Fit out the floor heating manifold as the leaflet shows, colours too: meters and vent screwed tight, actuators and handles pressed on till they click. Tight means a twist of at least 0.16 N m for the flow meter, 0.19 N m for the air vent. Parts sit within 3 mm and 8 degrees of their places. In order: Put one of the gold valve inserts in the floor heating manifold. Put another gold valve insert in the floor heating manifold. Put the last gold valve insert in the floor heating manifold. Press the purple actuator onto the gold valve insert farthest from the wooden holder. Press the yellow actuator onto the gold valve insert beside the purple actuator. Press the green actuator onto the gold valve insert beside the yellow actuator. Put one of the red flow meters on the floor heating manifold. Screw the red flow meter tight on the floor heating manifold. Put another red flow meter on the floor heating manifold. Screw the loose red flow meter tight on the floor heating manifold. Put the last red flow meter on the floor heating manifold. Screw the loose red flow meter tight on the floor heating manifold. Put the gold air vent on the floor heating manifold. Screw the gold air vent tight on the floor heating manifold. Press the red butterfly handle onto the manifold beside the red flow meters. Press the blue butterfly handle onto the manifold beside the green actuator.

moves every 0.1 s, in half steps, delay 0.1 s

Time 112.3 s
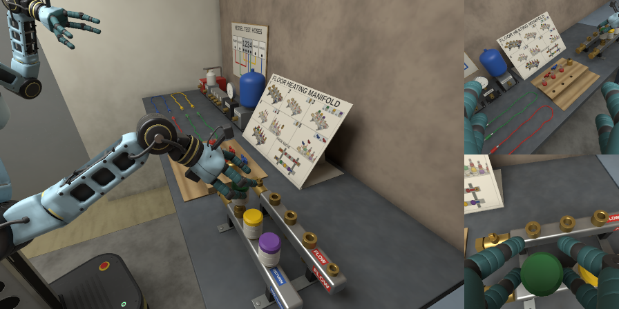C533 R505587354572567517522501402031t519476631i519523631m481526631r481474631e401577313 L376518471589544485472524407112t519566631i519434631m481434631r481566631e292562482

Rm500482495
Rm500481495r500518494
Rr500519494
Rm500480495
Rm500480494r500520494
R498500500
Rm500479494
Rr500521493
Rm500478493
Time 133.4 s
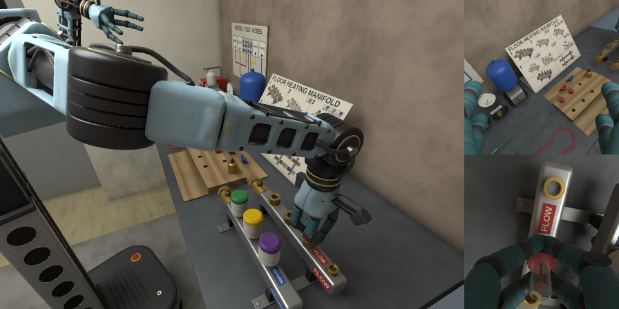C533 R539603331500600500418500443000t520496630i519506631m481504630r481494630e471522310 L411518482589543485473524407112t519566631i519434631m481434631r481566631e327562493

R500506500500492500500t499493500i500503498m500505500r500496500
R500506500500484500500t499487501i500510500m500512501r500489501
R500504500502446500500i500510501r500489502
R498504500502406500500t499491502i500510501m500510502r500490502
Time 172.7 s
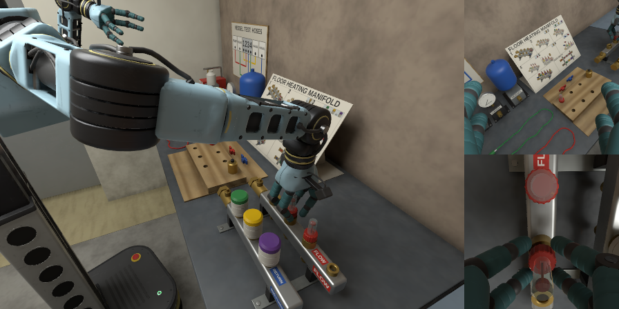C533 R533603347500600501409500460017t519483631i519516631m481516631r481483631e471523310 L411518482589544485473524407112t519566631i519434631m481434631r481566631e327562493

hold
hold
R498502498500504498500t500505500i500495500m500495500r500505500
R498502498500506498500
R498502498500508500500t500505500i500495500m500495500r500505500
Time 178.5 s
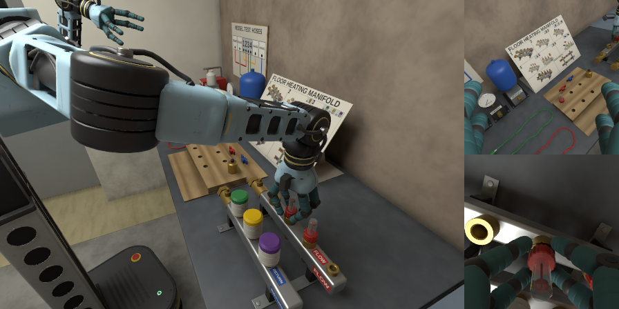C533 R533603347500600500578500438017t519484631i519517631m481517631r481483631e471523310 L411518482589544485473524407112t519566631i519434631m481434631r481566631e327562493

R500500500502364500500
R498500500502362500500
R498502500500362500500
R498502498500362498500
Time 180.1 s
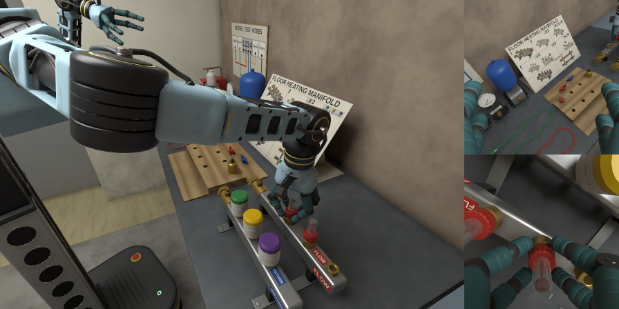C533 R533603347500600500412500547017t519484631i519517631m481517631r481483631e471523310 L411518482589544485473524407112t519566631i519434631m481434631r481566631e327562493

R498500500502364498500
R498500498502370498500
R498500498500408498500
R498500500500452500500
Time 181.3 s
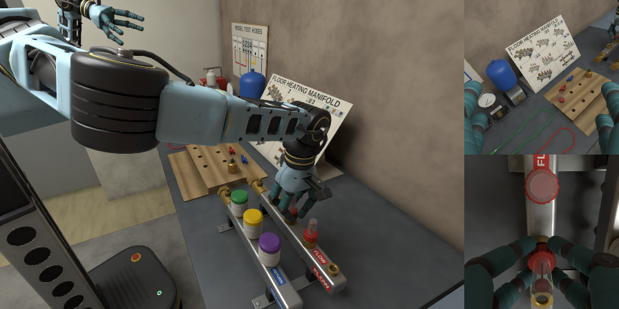C533 R533603347499600501408500461009t519488631i519513631m481513631r481488631e471523310 L411518482589544485473524407112t519566631i519434631m481434631r481566631e327562493

R498502498500510500500t500505500i500495500m500495500r500506500
R498502498500510500500t500506500i500499500m500495500r500506500
R498500500500510500500m500495500
R498502500500516500500t500502499i500497499m500498499r500503499
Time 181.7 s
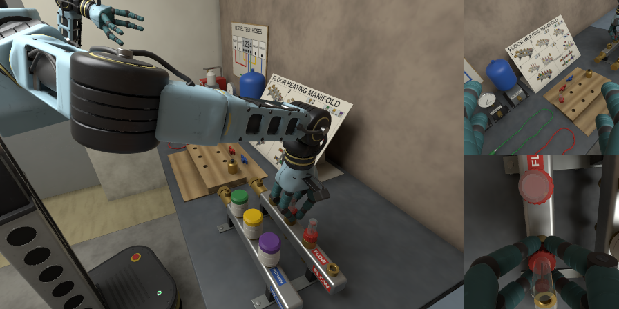C533 R533603347500600501406500467002t519492632i519511632m481509631r481492632e471523310 L411518482589544485473524407112t519566631i519434631m481434631r481566631e327562493

R498502500500552500500t500511494i500482492m500484492r500517491
R498502498500592500500t500520488i500469482m500472482r500529481
R498500500498620500500t500525483i500463473m500464473r500536472
R498500500498632500500t499523485m500466474
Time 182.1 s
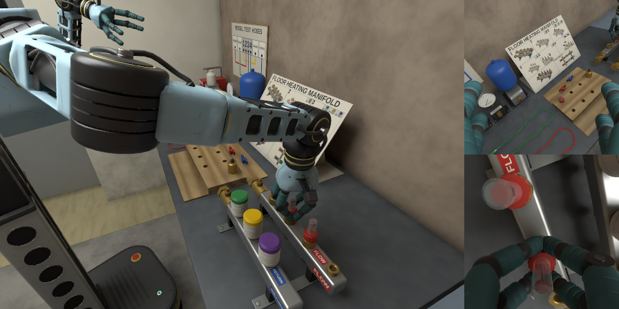C533 R533603347500600501400500502000t519496630i519506630m481506630r481496631e471523310 L411518482589544485473524407112t519566631i519434631m481434631r481566631e327562493

R498500500498636500500i500466474m500467475
R498500500500636500500
R498500500500636500500
R498498500500636500500
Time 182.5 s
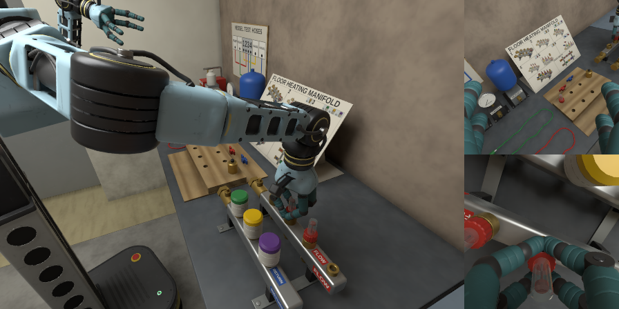C533 R533603347500600501433500574000t519497629i519506630m481506630r481496630e471523310 L411518482589544485473524407112t519566631i519434631m481434631r481566631e327562493

R498498500500636500500
R498500500500636502500
R498500500500636502500
R498500500500636502500
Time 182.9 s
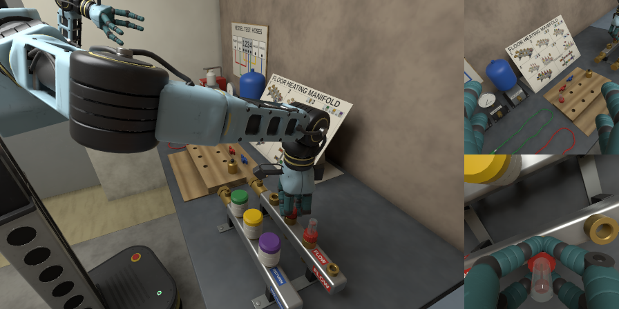C533 R533604347500600501508499600000t519497629i519506630m481506630r481496630e471523310 L412518482589544485473524407112t519566631i519434631m481434631r481566631e327562493

R498500500498636500500
R498500500498636500500
R498500500500636500500
R498500500500636500500
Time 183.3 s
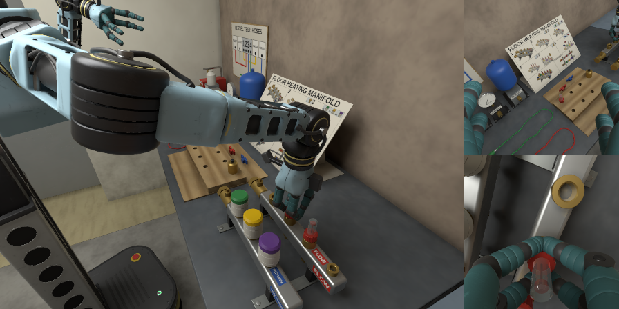C533 R533604347500600500578500562000t519497629i519506630m481506630r481496630e471524310 L411518482589544485473524407112t519566631i519434631m481434631r481566631e327562493

R498498500500636500500
R498500500500636500500
R498500500500636500500
R498498500500636500500
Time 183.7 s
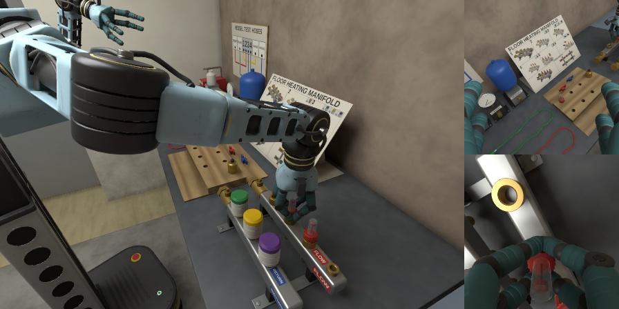C533 R533604347500600500599500485000t519497629i519506630m481506630r481496630e471524310 L412518482589544485473524407112t519566631i519434631m481434631r481566631e327562493

R498500500500636500500
R498500500500636500500
R498498500500636500500
R498498500500636500500
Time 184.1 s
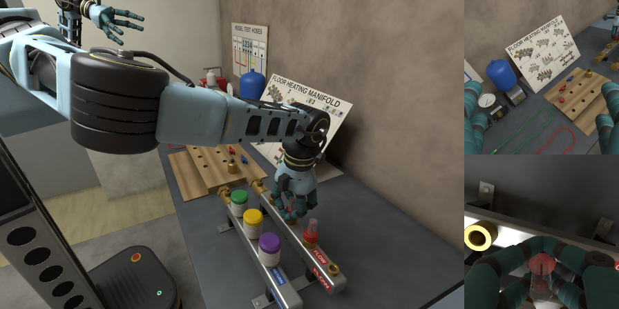C533 R533604347500600501556501417000t519497629i519506630m481506630r481496630e471524310 L411518482589544485473524407112t519566631i519434631m481434631r481566631e327562493

R498500500500636500500
R498500500498636500500
R498500500498636500500
R498500500498628500500
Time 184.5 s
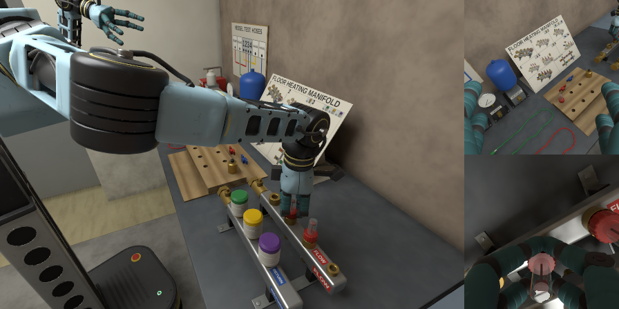C533 R533604347500600500478500402000t519497629i519506630m481506630r481496630e471523310 L411518482589544485473524407112t519566631i519434631m481434631r481566631e327562493

R498498500500590500500
R498498500500548500500
hold
hold
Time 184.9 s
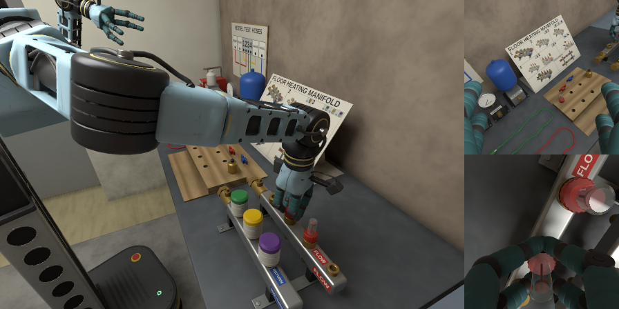C533 R533604347500600500434500425000t519497629i519506630m481506630r481496630e471524310 L412518482589544485473524407112t519566631i519434631m481434631r481566631e327562493

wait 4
R498496500
hold
hold
R498496500500496500500t499519488i500469478m500470479r500531477
R498496500500494500500t499507496i500484490m500485491r500515490
R498496500500492500500t499492501i500503499m500504499r500496499
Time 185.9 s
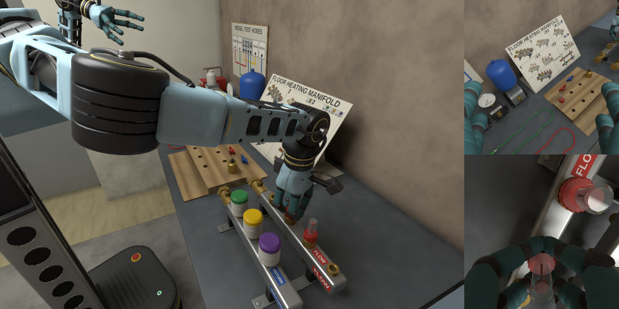C533 R533604347500600500434500425000t519496629i519506630m481506630r481496631e471524310 L412518482589544485473524407112t519566631i519434631m481434631r481566631e327562493

R498496500500484500500t499487502i500510501m500511501r500488501
R498496500502452498500t499488502i500510501r500488501
R498498500502416500500t499490501i500509501m500510502r500489501
R498502500500390500500t500497500i500504500m500504501r500495500
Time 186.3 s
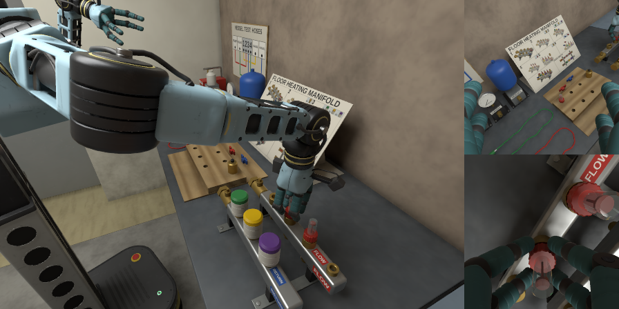C533 R533603348500600501449501414014t518484631i519515631m481514631r481485631e471523310 L411518482589544485473524407112t519566631i519434631m481434631r481566631e327562493

R498504500500380500500i500501500r500499500
R498502498500378498500t500501500r500501500
R498502498502378500500t500501500i500499500
R498500498502378500500m500499500
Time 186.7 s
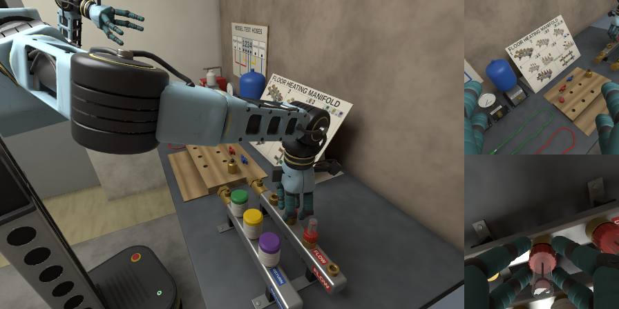C533 R533603348500600500518500402018t518483631i519517631m481517631r481483631e471524310 L411518482589544485473524407112t519566631i519434631m481434631r481566631e327562493

R498502500502376500500
R500502500500376498500
R500500500500376498500
R498500500500378500500
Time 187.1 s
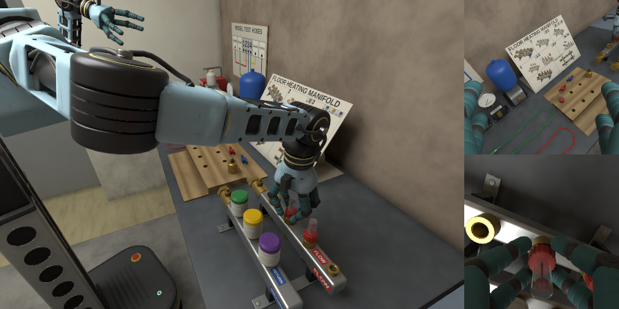C533 R533603347500600500580500440017t518483631i519517631m481516631r481483631e471523310 L411518482589544485473524407112t519566631i519434631m481434631r481566631e327562493

R498500500502378500500
R498502500502378500500
R498502498502378500500
R498500498500376500500
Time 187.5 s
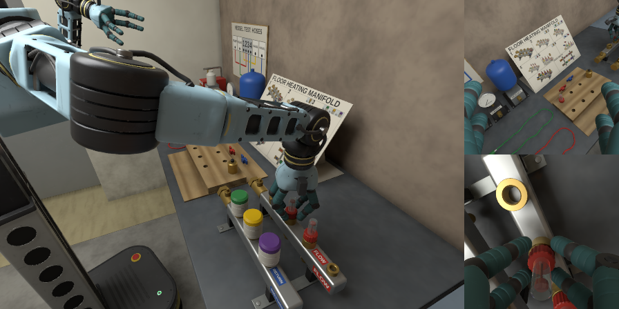C533 R533603348500600501600500509017t518483631i519517631m481516631r481483631e471523310 L411518482589544485473524407112t519566631i519434631m481434631r481566631e327562493

R498500498500376498500
R498500500500376498500
R498502500500384500500
R500502500500418500500
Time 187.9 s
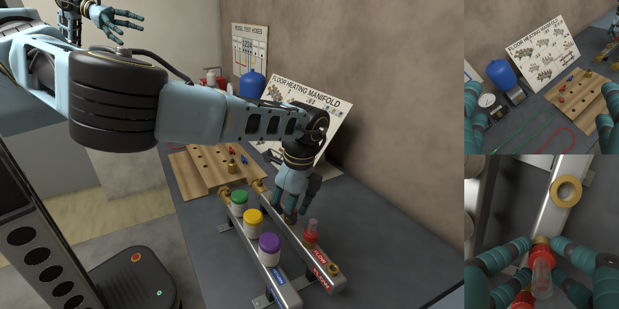C533 R533603347500600500567500574017t518483631i519517631m481516631r481483631e471523310 L411518482589544485473524407112t519566631i519434631m481434631r481566631e327562493

hold
hold
hold
hold
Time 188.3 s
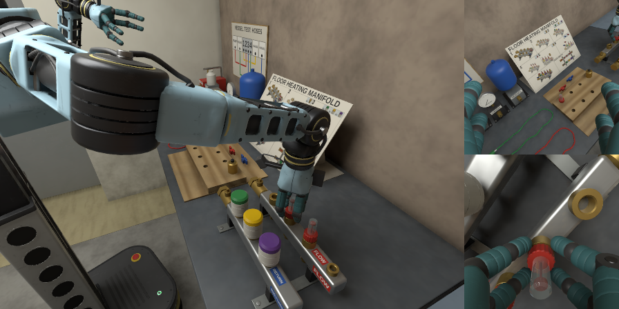C533 R533603347500600500545500589017t518483631i519517631m481516631r481483631e471524310 L411518482589544485473524407112t519566631i519434631m481434631r481566631e327562493

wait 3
R498504498
hold
hold
R498500500
hold
hold
R498502500500502500500t500505500i500495500m500494500r500505500
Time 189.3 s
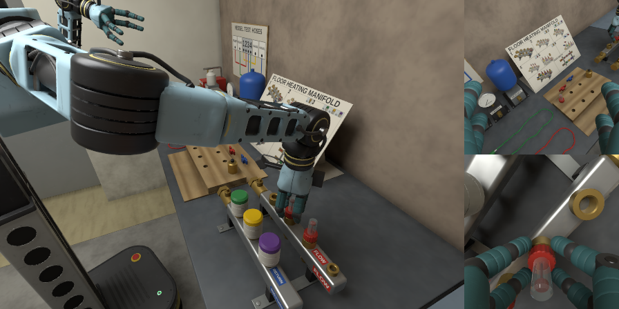C533 R533603347500600500545500589017t518483631i519517631m481516631r481483631e471524310 L411518482589544485473524407112t519566631i519434631m481434631r481566631e327562493

R498502500500506500500
R498502500500508500500t500505500i500495500m500494500r500505500
R498500500500510500500t500505500i500495500m500494500r500505500
R498500500500510500500t500505500i500495500m500494500r500505500
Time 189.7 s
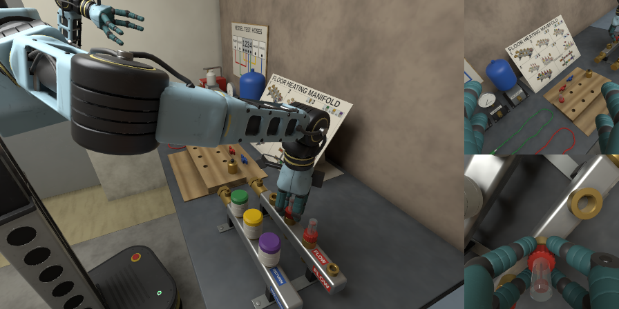C533 R533604347500600500548500588007t518488631i519512631m481511631r481488631e471524310 L411518482589544485473524407112t519566631i519434631m481434631r481566631e327562493

R498500500500510500500t500505500i500495500m500494500r500506500
R498502498500510500500t500505500i500495500m500495499r500500499
R498502498500516500500t500506498i500492497m500490496r500509496
R498502498500550500500t500516492i500477488m500475486r500524487
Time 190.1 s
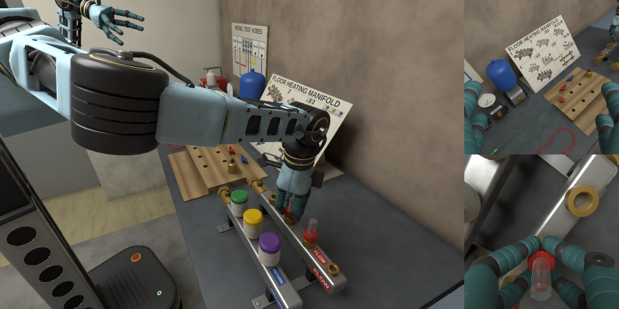C533 R533603347500600500553500585000t519492632i519508632m481508633r481490632e471524310 L411518482589544485473524407112t519566631i519434631m481434631r481566631e327562493

R500502500500586500500t500519488i500472482m500469480r500530482
R498500500500614500500t500518490m500471482r500527484
R498500500500624500500t499519488i500471480m500469478r500529481
R498500500500626500500t499521487i500468477m500466475r500531478
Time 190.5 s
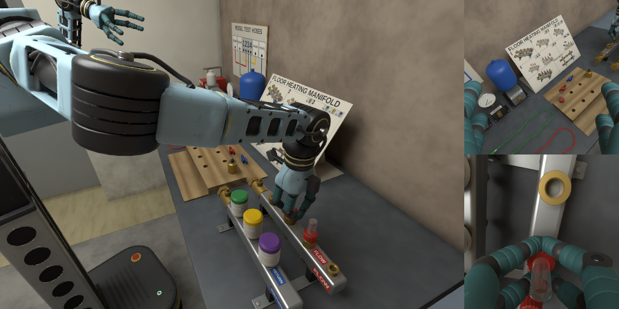C533 R533604347500600500588500548000t519495630i519505631m481505631r481495630e471524310 L412518482589544485473524407112t519566631i519434631m481434631r481566631e327562493

R498500500500626500500t499523485i500466474m500463472r500534475
R498500500500628500500
R498500500500628500500
R498500500500628500500
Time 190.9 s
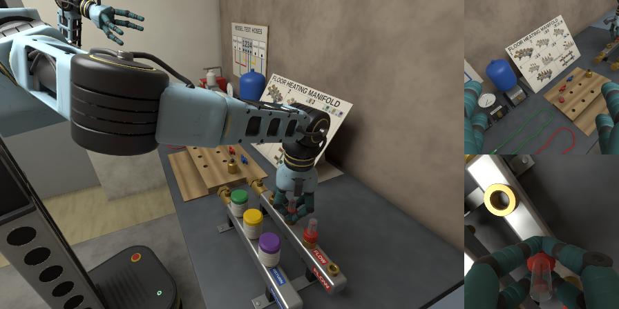C533 R533604347500600501596500473000t519496630i519505631m481505631r481495630e471524310 L411518482589544485473524407112t519566631i519434631m481434631r481566631e327562493

R498500500500626500500
R498500500498626500500t499521487i500469477m500466475r500530478
R498500500498628500500t499517490i500474482m500470480r500525483
R498500500500628500500t500520488i500471479m500467476r500528480
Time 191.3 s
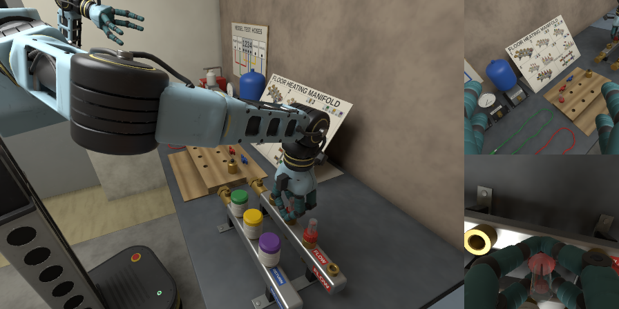C533 R533604347500600500552500414000t519495630i519504630m481506632r481497629e471524310 L411518482589544485473524407112t519566631i519434631m481434631r481566631e327562493

R498498500500622500500t500523486i500469477m500464473r500530478
R498498500500586500500t500525485i500469475m500461470r500529477
R498498500500546500500
R500498500500518500500m500459469r500526479
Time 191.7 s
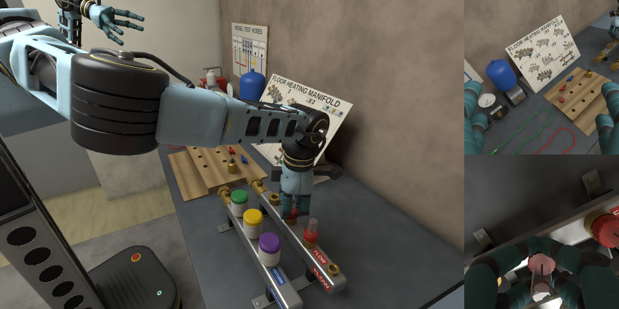C533 R533604347500600501491501400000t519493630i519502629m481509633r481502627e471524310 L412518482589544485473524407112t519566631i519434631m481434631r481566631e327562493

hold
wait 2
Rt499522487i500473479m500462473r500522483
R498500500t499510494i500488491m500479486r500507494
Rt499495499i500508500m500500496r500487502
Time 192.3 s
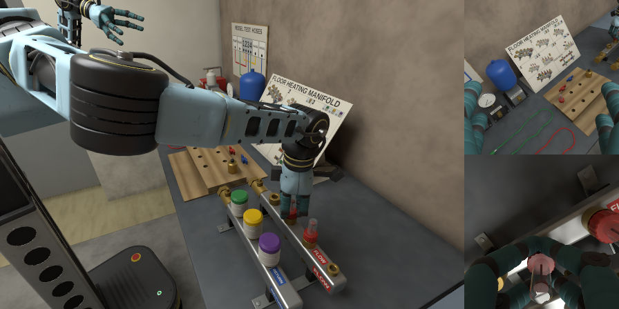C533 R533604347500600501487501401000t519493630i519502629m481509633r481502627e471524310 L411518482589544485473524407112t519566631i519434631m481434631r481566631e327562493

R498496500t499489501i500515502m500508498r500480504
R500472500i500518503r500477505
R500444502t500493501i500519503r500474506
R498416506500496500500i500510501r500480503
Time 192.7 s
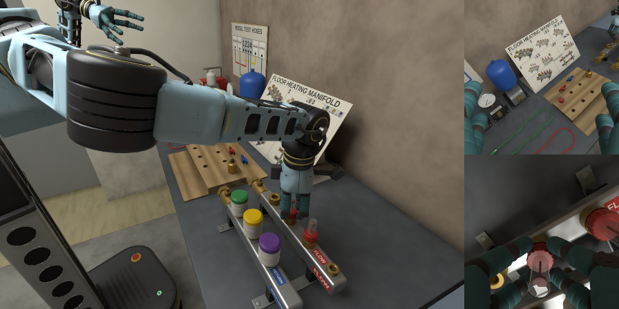C533 R533602347500600501487501401016t518483631i519515631m481516631r481487630e471523310 L411518482589544485473524407112t519566631i519434631m481434631r481566631e327562493

R493400512500488502500t500499500i500501500r500496501
R478410535500466502500r500504500
R463436564500440502500i500497500
R451474593500418500500i500498500
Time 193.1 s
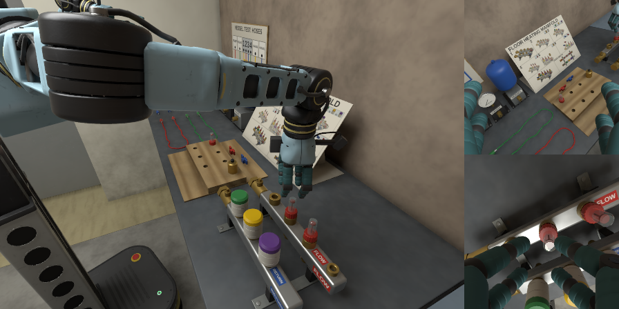C533 R531586351500600501499501400022t518481631i519520631m481518631r481479632e470515309 L411518482589544485473524407112t519566631i519434631m481434631r481566631e327562493

R446502607500404500500r500502500
R444518613500398500500
R442522615502396500500
R442524617502396500500
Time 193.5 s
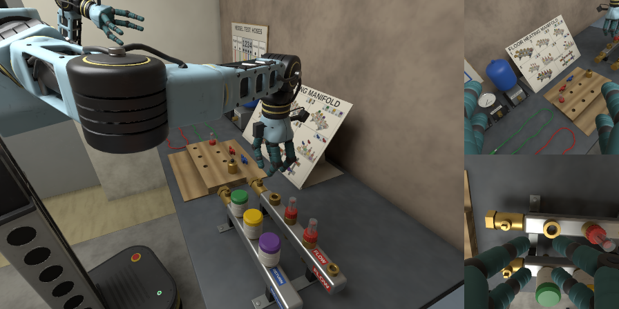C533 R522586370500600500553500415021t518481631i519518631m481518631r481481631e472523311 L411518482589544485473524407112t519566631i519434631m481434631r481566631e327562493

R440524617502396500500
R440524617502398500500
R440524617500398500500
R440524617500396500500
